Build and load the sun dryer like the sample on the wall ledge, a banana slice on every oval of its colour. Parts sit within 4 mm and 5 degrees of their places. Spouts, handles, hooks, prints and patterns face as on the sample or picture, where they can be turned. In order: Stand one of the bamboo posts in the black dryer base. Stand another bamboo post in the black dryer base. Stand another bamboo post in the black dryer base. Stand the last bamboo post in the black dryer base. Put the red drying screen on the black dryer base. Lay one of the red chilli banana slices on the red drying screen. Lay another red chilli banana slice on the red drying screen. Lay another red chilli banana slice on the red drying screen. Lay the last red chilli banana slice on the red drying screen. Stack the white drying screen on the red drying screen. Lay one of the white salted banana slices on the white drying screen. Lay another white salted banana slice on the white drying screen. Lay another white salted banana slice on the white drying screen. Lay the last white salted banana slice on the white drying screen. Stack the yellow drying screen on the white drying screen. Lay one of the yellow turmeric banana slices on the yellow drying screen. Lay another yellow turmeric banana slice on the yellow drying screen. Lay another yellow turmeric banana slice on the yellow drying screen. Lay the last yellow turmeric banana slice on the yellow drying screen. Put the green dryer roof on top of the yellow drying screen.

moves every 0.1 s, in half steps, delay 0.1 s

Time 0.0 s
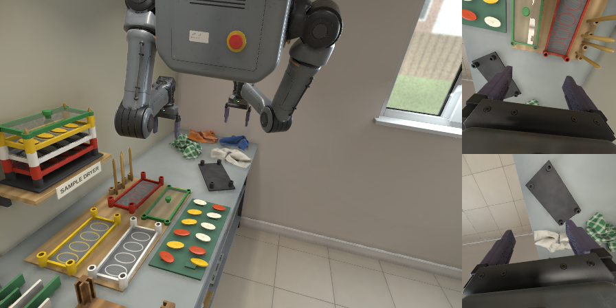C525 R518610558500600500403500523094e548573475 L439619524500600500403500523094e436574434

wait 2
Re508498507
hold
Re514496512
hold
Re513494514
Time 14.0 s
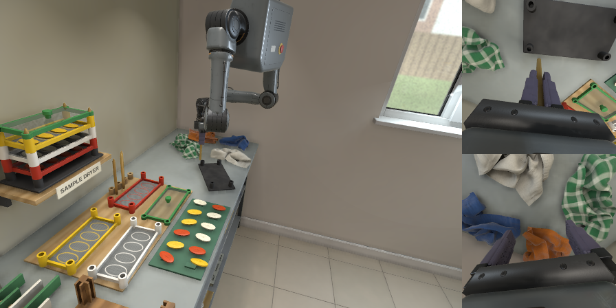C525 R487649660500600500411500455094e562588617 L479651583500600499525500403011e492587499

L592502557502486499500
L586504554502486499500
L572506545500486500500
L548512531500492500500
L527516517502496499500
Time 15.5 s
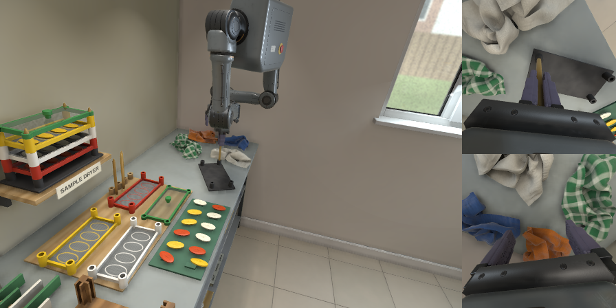C525 R487649660500600500411500455094e562588617 L501658597500600500538500407011e499588513

L499528498
L499532498
hold
R500500500 L499516498
L499512498500500500500
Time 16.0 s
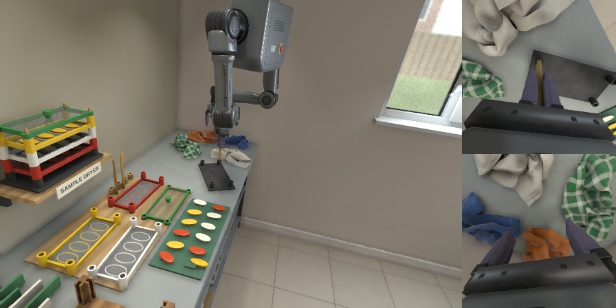C525 R487650660500600500411500455094e562588617 L501661598500600500538500407011e502588514

hold
L498514496
L500526496
L501540497
L501534497
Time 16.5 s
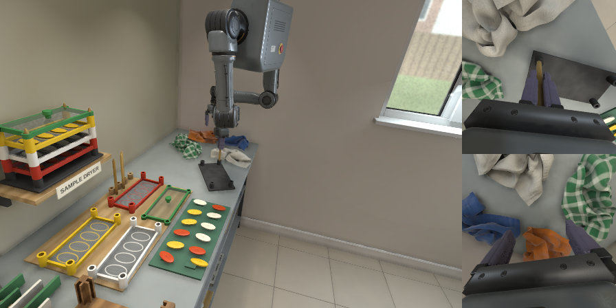C525 R487650660500600500411500455094e562588617 L501664598500600500538500407012e504587514

hold
hold
L498512496
L498502496500500500526
L498500496
hold
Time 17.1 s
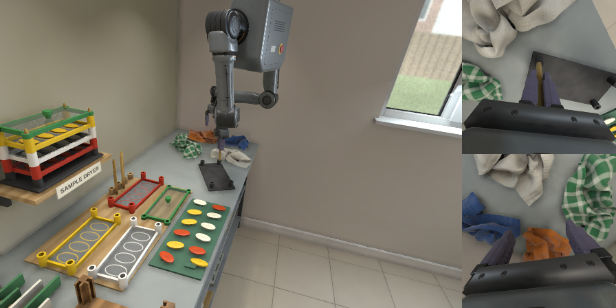C525 R487650660500600500411500455094e562588617 L501664598501600500538500407011e504588514

hold
hold
hold
hold
hold
L480482493
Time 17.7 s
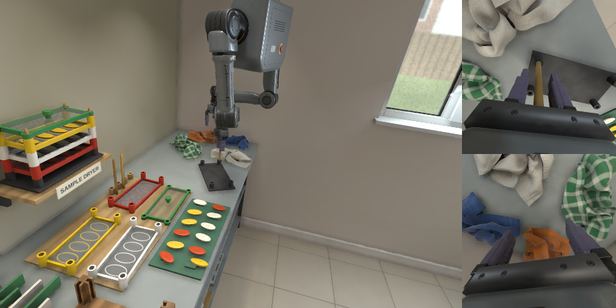C525 R487649660500600500411500455094e562588617 L501664597500600500538500407037e504588514

L456462483
L432456466500494500500
L421460454500486500500
L418470445500478500500
L415482439500474500500
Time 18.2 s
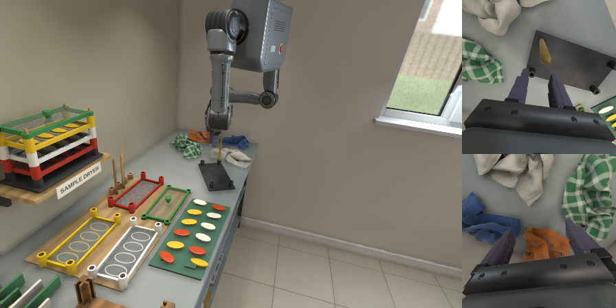C525 R487649660500600500411500455094e562588617 L483654587500600500547500412037e496588503

L414488438500472500500
L414488438498470501496
L413486440498470501500
L410486439500470500500
L414488438500470500500
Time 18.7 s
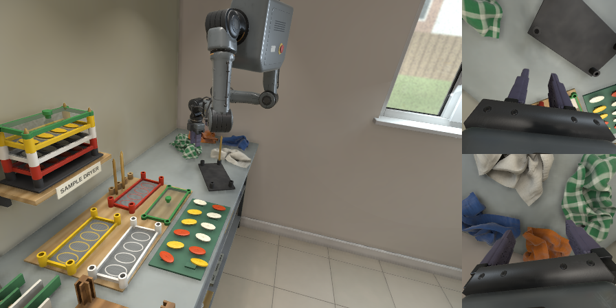C525 R487649660500600500411500455094e562588617 L459650570501600501570500428037e500586496

L414488438498472501500
L413486440498472501500
L413486440499470503500
L415486439499470503500
L414486438500472500500
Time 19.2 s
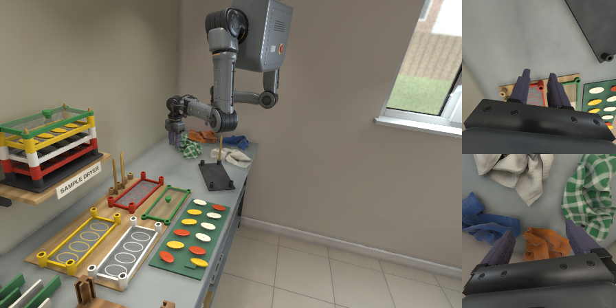C525 R487649660500600500411500455094e562588617 L437647555500600500586500448033e500587498

L412486439500472500500
L412488439498470501500
L412486439498470501500
L412486439500470500500
L413486440500470500500
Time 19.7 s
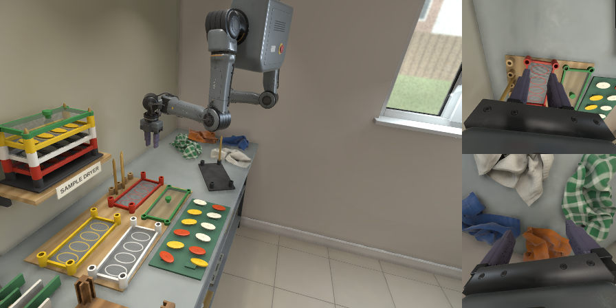C525 R487649660500600500411500455094e562588617 L413643537500600500597500474033e490588505

L416488441498470501500
L421494443498472501500
L429500450500478500500
L448502462500484500500
L467502477498490501500
